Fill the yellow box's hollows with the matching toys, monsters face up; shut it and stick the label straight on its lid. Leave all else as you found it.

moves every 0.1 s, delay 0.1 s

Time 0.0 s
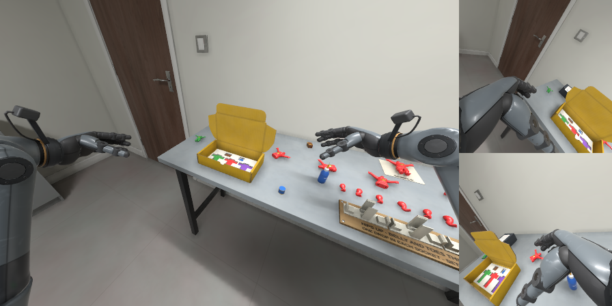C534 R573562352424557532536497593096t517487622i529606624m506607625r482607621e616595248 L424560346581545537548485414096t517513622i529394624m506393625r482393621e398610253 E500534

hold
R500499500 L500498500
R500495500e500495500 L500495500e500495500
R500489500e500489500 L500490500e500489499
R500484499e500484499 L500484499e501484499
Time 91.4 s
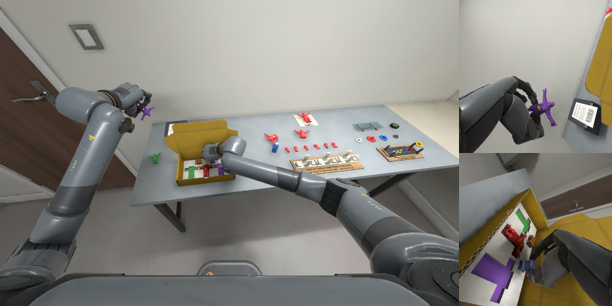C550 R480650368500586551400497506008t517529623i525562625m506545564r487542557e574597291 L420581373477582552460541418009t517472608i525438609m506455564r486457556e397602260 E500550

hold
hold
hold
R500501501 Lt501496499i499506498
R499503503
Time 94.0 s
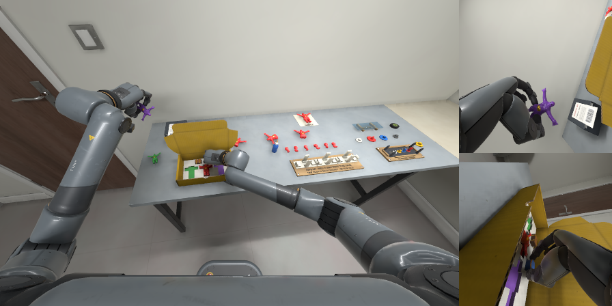C550 R479653369492576565401486504009t518528624i525563625m506545564r486543557e574606282 L420581373477582552460541418009t518473608i525438609m506456568r487459560e397602260 E500550

Rt500498500i500502500 Lt500498498m500500501r500500501
Rt500497500i500503500
Rt500493500i501506500m500499504r500499504
Rm500499507r500499505
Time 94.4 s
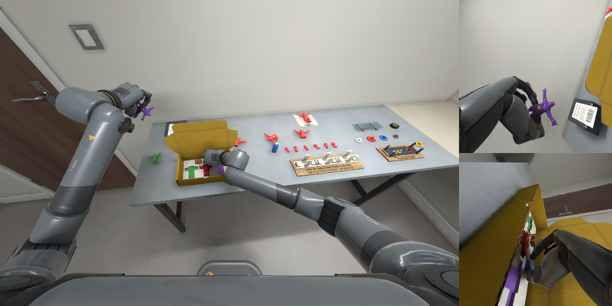C550 R479653369492576565401486504012t518526624i525565625m506545564r486543557e574606282 L419581373477582552460541418009t518473608i525438609m506456568r487459561e397602260 E500550

Rt499494500m500499507r500499505
Rm500500506r500499505
Rm500500504r500499504
Rm500500503r500499504
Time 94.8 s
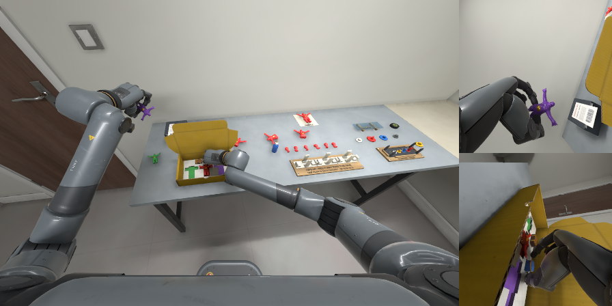C550 R479653369492576565401486504020t517520624i526570625m506544572r487541564e574606282 L419581373477582552460541418009t518473608i525438609m506456569r487459561e397602260 E500550

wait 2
Rt500500499
hold
R500496500t500501500
R500489500
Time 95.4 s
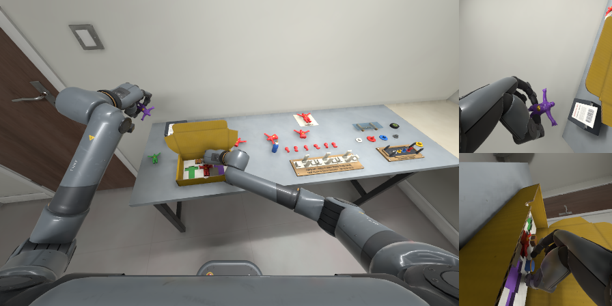C550 R479653369492576565401486504021t516520623i526570625m506543574r487540567e574606282 L419581373477582552460541418009t518473608i525438609m506456569r487459561e397602260 E500550

R500477500t500502501
R500465500
R509460496500503501500
R523462489498509502500t500501500
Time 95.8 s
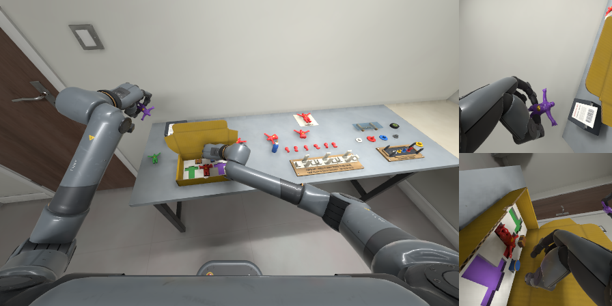C550 R480642369492575565401485505019t517521624i526570625m506543574r487540567e577603284 L420581373477582552460541418009t518473608i525438609m506456569r487459561e397602260 E500550

R538471483497514503500
R548479479497517504500
R553485477497520505500 L508500498499499500500
R554488476496520505500 L522502496497499500500
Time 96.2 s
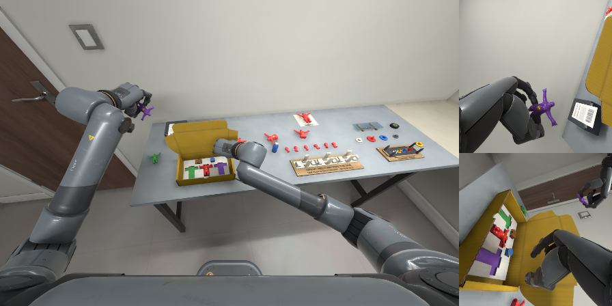C550 R497630361501578563405481526018t517522624i526570625m506543574r487540567e587606274 L420581373477582552460541418009t518473608i525438609m506456569r487459561e397602260 E500550

R555488478496521504500 L537503494496498499500
R557488481496521504500 L551504492494497499500
R558487486496521504500 L558505491493497499500
R559487492496522505500 L560505491492497498500
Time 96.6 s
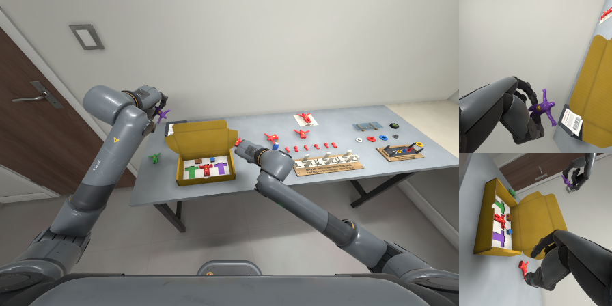C550 R521625351513582556419476554018t517522624i526570625m506543574r487540567e596609255 L437583370476586545463535414009t518472608i525438609m506456569r487459561e402604265 E500550

R559487500495523505500 L559507490492496498500t500498499i500504499m500500499r500500499
R559487508495523504500 L558511490492496498500t500497499m500500498
R558487516496522504500 L557516491492497498500i500505498r500499498
R556487523496521505500 L556520492492497498500t500496498m500500497r500499498
